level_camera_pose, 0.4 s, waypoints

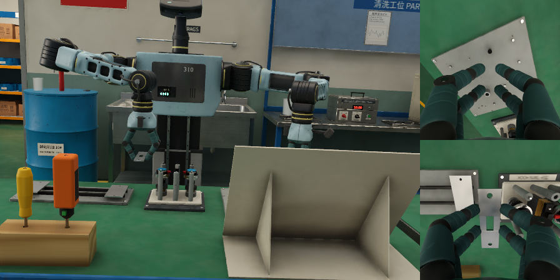R -194 283 1145, -1 100 0, 100 1 4, 25, tips 18 -21 130, 19 21 130, -19 20 130, -19 -21 131. L 274 290 1111, 0 100 0, -37 0 -93, 13, tips 18 15 132, 19 -15 131, -19 -15 131, -19 15 131. Base. Camera 415, 1 19 98, 100 -5 0
R452571536499600500600501504025t500500500i500500500m500500500r500500500 L568572528500600500463500407013t500500500i500500500m500500500r500500500 B500500500

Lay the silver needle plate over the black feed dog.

R478572535500600500600500504010t500509497i500486496m500486495r500514495 L569573528500600500463500407013i500500499
